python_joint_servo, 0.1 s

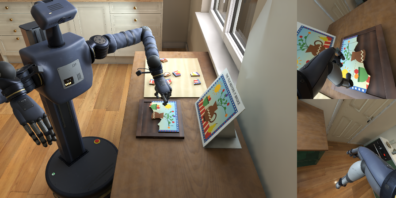R joints 108 78 -68 125 -91 95 -134, 420 -321 313, 0 0 -100, 100 0 0, 96, tips 15 -12 123, 21 106 124, 4 106 125, -13 107 122, -28 104 102. L joints 68 84 -76 128 66 -52 28, 449 303 72, -1 2 -100, -93 37 1, 30, tips 16 -16 107, 16 -78 108, 6 -43 74, -10 -40 66, -22 -39 60. Torso joints 594. Base. Camera 1071 -532 891, -51 60 -61, 77 64 -1
right.servo_j([1.892, 1.363, -1.189, 2.181, -1.588, 1.661, -2.337])
right.gripper.move(0.096)
right.move_thumb(0.015, -0.012, 0.123)
right.move_index(0.021, 0.106, 0.124)
right.move_middle(0.004, 0.106, 0.125)
right.move_ring(-0.013, 0.107, 0.122)
right.move_little(-0.028, 0.104, 0.102)
left.servo_j([1.189, 1.463, -1.335, 2.227, 1.154, -0.912, 0.497])
left.gripper.move(0.030)
left.move_thumb(0.016, -0.016, 0.107)
left.move_index(0.016, -0.078, 0.108)
left.move_middle(0.006, -0.043, 0.074)
left.move_ring(-0.010, -0.040, 0.066)
left.move_little(-0.022, -0.039, 0.060)
torso.move(0.594)
base.move(0.000, 0.000, 0.000)

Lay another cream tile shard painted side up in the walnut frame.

right.servo_j([1.891, 1.363, -1.190, 2.181, -1.589, 1.660, -2.337])
left.servo_j([1.160, 1.563, -1.322, 2.294, 0.972, -1.016, 0.891])
left.move_thumb(0.015, -0.015, 0.107)
left.move_index(0.015, -0.078, 0.108)
left.move_middle(0.006, -0.044, 0.073)
left.move_little(-0.021, -0.039, 0.059)
